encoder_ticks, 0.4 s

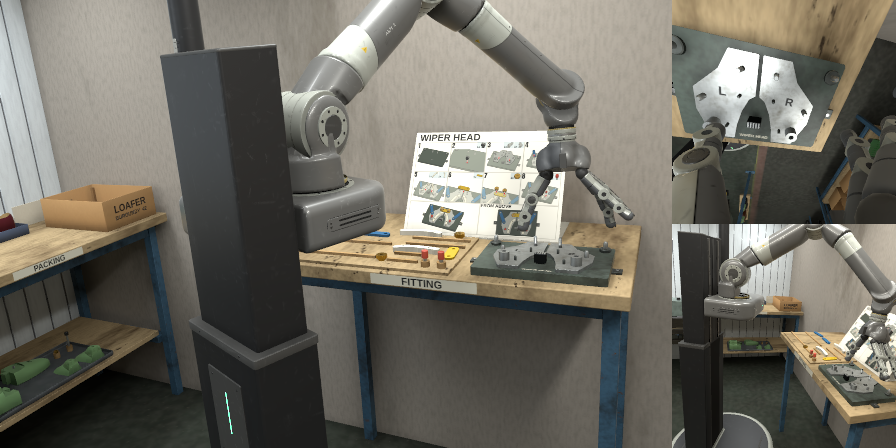R joints -9 49 -27 89 1 58 21, 638 -142 113, -8 -12 -99, 53 -85 6, 152, tips 0 -92 176, 30 122 159, 0 90 178, -30 123 159. Torso joints 852. Base. Camera -561 -864 523, 59 76 -27, 77 -63 -9
1951,2609,1741,3064,2058,2704,2291,152,0,-92,176,30,122,159,0,90,178,-30,123,159,852,0,0,2048

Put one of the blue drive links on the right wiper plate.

1929,2563,1733,3095,2036,2718,2280,128,0,-77,176,30,125,157,0,72,178,-30,126,156,852,0,0,2048
